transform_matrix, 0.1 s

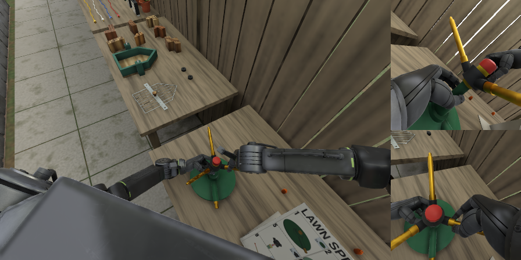R 392 -9 159, -28 29 -92, 93 -17 -33, 1, tips 4 30 103, 13 48 105, 5 38 53, -8 35 48, -18 35 43. L 390 38 99, -19 -98 -4, -98 20 -1, 16, tips 13 -25 104, 20 -53 105, 6 -53 105, -9 -36 47, -18 -35 43. Base. Camera 120 20 769, 52 19 -83, 33 -94 0
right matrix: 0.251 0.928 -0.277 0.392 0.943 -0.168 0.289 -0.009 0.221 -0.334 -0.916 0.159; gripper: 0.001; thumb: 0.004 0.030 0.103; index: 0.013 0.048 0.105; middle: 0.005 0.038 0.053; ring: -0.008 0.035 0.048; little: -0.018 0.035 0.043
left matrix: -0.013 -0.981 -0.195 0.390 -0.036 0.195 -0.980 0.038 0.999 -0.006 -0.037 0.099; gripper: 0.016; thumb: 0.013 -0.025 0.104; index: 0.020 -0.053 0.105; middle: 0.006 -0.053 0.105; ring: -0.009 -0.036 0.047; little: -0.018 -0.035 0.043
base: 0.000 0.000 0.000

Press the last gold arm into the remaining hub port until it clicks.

right matrix: 0.248 0.928 -0.278 0.390 0.941 -0.164 0.295 -0.009 0.228 -0.335 -0.914 0.160; gripper: 0.000; thumb: 0.015 0.055 0.092; index: 0.018 0.024 0.092; ring: -0.009 0.036 0.047; little: -0.018 0.034 0.043
left matrix: -0.013 -0.981 -0.194 0.390 -0.034 0.194 -0.980 0.038 0.999 -0.007 -0.036 0.099; gripper: 0.000; thumb: 0.015 -0.043 0.098; index: 0.018 -0.042 0.101; middle: 0.005 -0.043 0.100; ring: -0.009 -0.036 0.046
